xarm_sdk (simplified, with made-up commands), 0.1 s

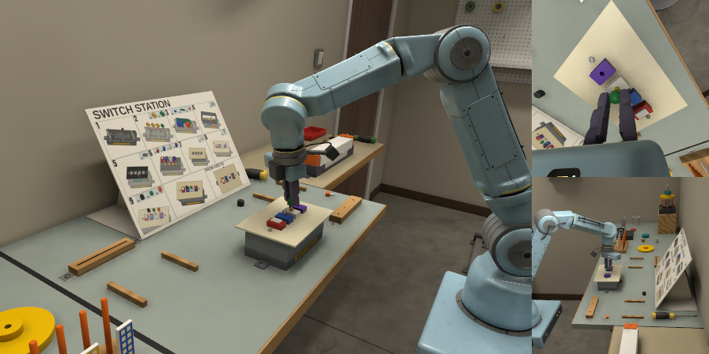R 477 216 110, -8 -16 -98, -88 48 -1, 14. Camera 125 903 437, 49 -80 -34, -84 -54 5
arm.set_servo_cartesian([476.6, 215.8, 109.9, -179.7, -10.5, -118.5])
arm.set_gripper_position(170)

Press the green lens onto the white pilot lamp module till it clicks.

arm.set_servo_cartesian([474.8, 214.8, 108.8, -179.8, -10.6, -118.7])
arm.set_gripper_position(0)
